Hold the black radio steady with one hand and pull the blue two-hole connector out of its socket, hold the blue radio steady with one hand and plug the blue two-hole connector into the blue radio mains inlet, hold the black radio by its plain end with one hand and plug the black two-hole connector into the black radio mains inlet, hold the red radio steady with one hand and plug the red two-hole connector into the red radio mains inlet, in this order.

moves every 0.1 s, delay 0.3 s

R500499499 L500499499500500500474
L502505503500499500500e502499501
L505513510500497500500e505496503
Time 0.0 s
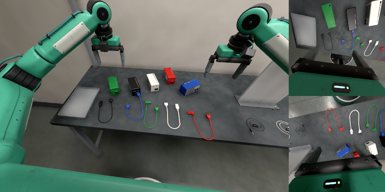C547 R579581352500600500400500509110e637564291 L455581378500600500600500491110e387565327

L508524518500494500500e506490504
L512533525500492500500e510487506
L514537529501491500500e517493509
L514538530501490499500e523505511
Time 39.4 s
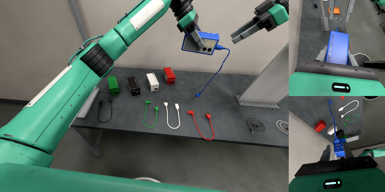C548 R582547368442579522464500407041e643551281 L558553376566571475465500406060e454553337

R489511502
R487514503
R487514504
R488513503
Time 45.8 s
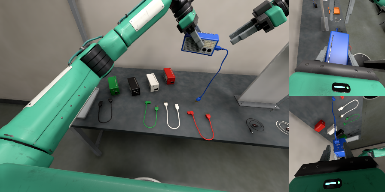C548 R581548369442579522464500407042e643552282 L558553376566571475465500406060e454554337

hold
hold
hold
hold
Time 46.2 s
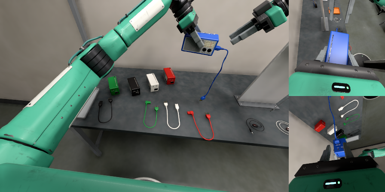C548 R581549369442579522464500407042e643552282 L558553376566571475465500406060e454554337

hold
hold
hold
hold
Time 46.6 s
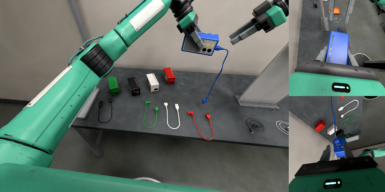C548 R581549369442579522464500407042e643552282 L558553376566571475465500406060e454554337

hold
hold
hold
hold
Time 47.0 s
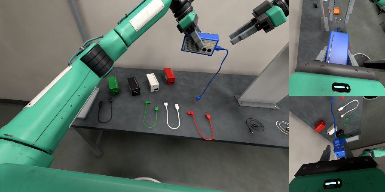C548 R581549369442579522464500407042e643552282 L558553376566571475465500406060e454554337

hold
hold
hold
hold
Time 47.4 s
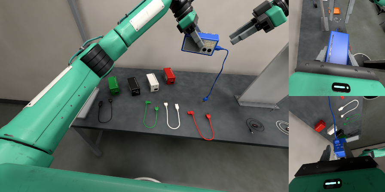C548 R581549369442579522464500407042e643552282 L558553376566571475465500406060e454554337

hold
hold
hold
hold
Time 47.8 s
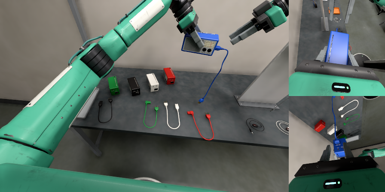C548 R581549369442579522464500407042e643552282 L558553376566571475465500406060e454554337

hold
hold
hold
hold
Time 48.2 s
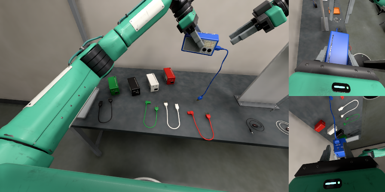C548 R581549369442579522464500407042e643552282 L558553376566571475465500406060e454554337

hold
hold
hold
L490498502
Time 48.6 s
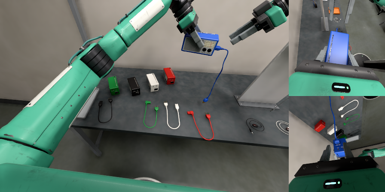C548 R581549369442579522464500407042e643552282 L558553376566571475465500406060e454554337

L482498507500499499500
L480500514500496498500
L485502519501493498500
L498503523502490496500e496500501
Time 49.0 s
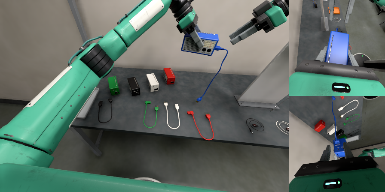C547 R581549369442579522464500407042e643552282 L555553377566571475465500406060e451554338

L510504525502487495500
L516505527503484494500
L517506529503483494500
L517506530503482493500
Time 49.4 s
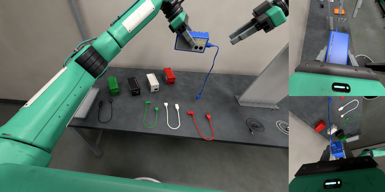C548 R582549369442579522464500407042e643552282 L553556386572568485476503403060e449556338

L517506530503482493500
L517506530503483493500
L518506529503483493500
L517506530503482493500
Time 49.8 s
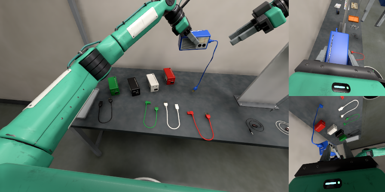C548 R581549369442579522464500407042e643552282 L560559400578562506502508400060e452559338

L516506529503482494500
L515508528503483494500e523499494
L514512524503485494500e523500494
L508522517503489496500
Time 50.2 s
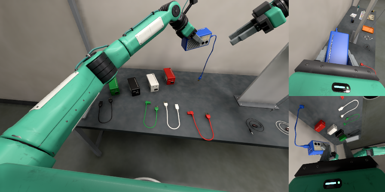C548 R581549369442579522464500407042e643552282 L567562412580555526524510404060e457560337

L504531507502494498500
L500538499499498500500
L500538493498499501500
L502540487496500504500
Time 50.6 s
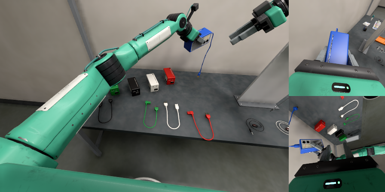C548 R581549369442579522464500407042e643552282 L572569423576548544545512411060e464561335

L503539483494500505500
L504540480492500506500
L503540479492500507500e511510496
L503540480492500507500e512508495
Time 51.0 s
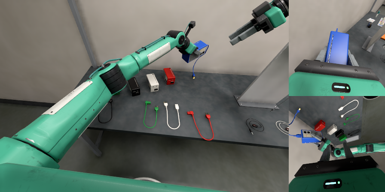C548 R581549369442579522464500407042e643552282 L574587421573551545547510412060e465570334

L502540480492500507500e514509494
L503540482494501506500e515512491
L503541482495501504500e514516491
L501541486497500502500e511518492
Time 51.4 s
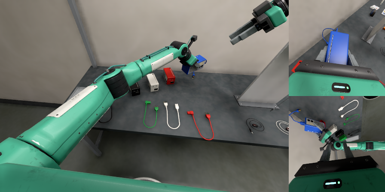C548 R581548369442579522464500407042e643552282 L576607413567564537546503411060e468576332

L501538488499500501500
L500534490
L499530492
L499523495
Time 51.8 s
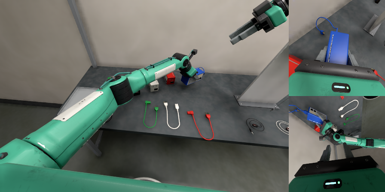C548 R581548369442579522464500407042e643552282 L578625407563570532545500411060e471584329

L499517496
L498514497
L498512498500499500524
L498506498
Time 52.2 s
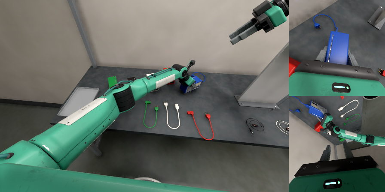C548 R581549369442579522464500407042e643552282 L578638405563570532545500411060e473589326

L498500498500500500500
hold
hold
hold
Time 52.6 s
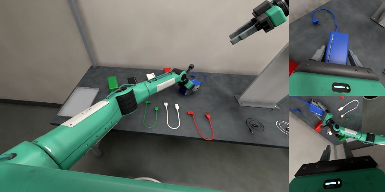C547 R581548369442579522464500407042e643552282 L579643405563571532546500411084e475591325

L499484498
L498469498
L495456498e486481513
L489452496500498500460
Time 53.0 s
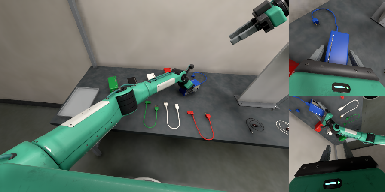C547 R581549369442579522464500407042e643552282 L578643405563571532546500411084e475591325

L473461493499494501460
L457478489498491501460
L447492488498490501500
L444499488498489501500
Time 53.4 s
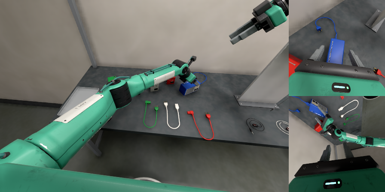C547 R581548369442579522464500407042e643552282 L577626404563571533547500412082e467584330

L443502487498488501500e446506502
L445502487498489501500e449505499
L443503487498489501500e451505497
L443504487498488501500e453505494
